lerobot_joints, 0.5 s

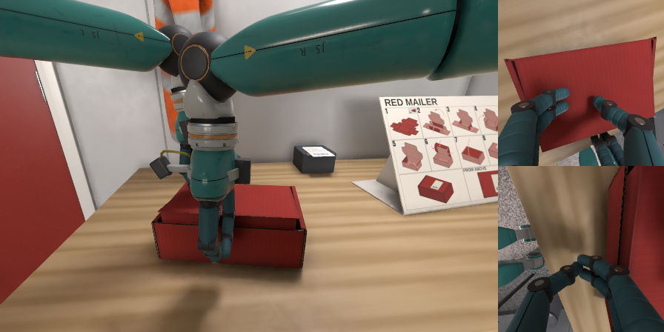R joints 93 16 -77 75 -94 84 -105, 432 86 76, -10 1 -100, 99 3 -10, 0, tips 0 -5 145, 12 3 146, -12 4 146. L joints 85 47 -69 77 -89 76 -53, 564 122 113, 2 -21 -98, -17 -96 20, 35, tips 0 27 146, 12 -25 147, -12 -26 147. Torso joints 463. Base. Camera 199 11 291, 93 11 -35, 12 -99 0
{"right_j1.pos": 92.6, "right_j2.pos": 16.1, "right_j3.pos": -77.5, "right_j4.pos": 74.6, "right_j5.pos": -94.1, "right_j6.pos": 83.9, "right_j7.pos": -105.1, "right_grip.pos": 0, "right_thumb_x.pos": 0.0, "right_thumb_y.pos": -5.5, "right_thumb_z.pos": 144.9, "right_index_x.pos": 11.5, "right_index_y.pos": 2.9, "right_index_z.pos": 146.4, "right_middle_x.pos": -11.5, "right_middle_y.pos": 3.6, "right_middle_z.pos": 146.1, "left_j1.pos": 85.1, "left_j2.pos": 46.6, "left_j3.pos": -69.2, "left_j4.pos": 76.9, "left_j5.pos": -89.0, "left_j6.pos": 75.8, "left_j7.pos": -53.4, "left_grip.pos": 28, "left_thumb_x.pos": 0.0, "left_thumb_y.pos": 26.6, "left_thumb_z.pos": 145.7, "left_index_x.pos": 11.5, "left_index_y.pos": -25.0, "left_index_z.pos": 146.6, "left_middle_x.pos": -11.5, "left_middle_y.pos": -26.2, "left_middle_z.pos": 147.2, "t1.pos": 463.4, "forward.pos": 0.0, "left.pos": 0.0, "turn_left.pos": 0.0}

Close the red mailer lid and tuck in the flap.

{"right_j1.pos": 95.1, "right_j2.pos": 23.6, "right_j3.pos": -74.5, "right_j4.pos": 87.1, "right_j5.pos": -90.6, "right_j6.pos": 87.9, "right_j7.pos": -99.5, "right_grip.pos": 0, "right_thumb_x.pos": 0.0, "right_thumb_y.pos": -2.5, "right_thumb_z.pos": 143.9, "right_index_x.pos": 11.5, "right_index_y.pos": 2.1, "right_index_z.pos": 145.3, "right_middle_x.pos": -11.5, "right_middle_y.pos": 1.9, "right_middle_z.pos": 145.4, "left_j1.pos": 83.3, "left_j2.pos": 45.9, "left_j3.pos": -69.8, "left_j4.pos": 76.5, "left_j5.pos": -90.0, "left_j6.pos": 73.9, "left_j7.pos": -53.7, "left_grip.pos": 30, "left_thumb_x.pos": 0.0, "left_thumb_y.pos": 27.0, "left_thumb_z.pos": 145.4, "left_index_x.pos": 11.5, "left_index_y.pos": -25.3, "left_index_z.pos": 146.7, "left_middle_x.pos": -11.5, "left_middle_y.pos": -29.8, "left_middle_z.pos": 147.8, "t1.pos": 463.4, "forward.pos": 0.0, "left.pos": 0.0, "turn_left.pos": 0.0}
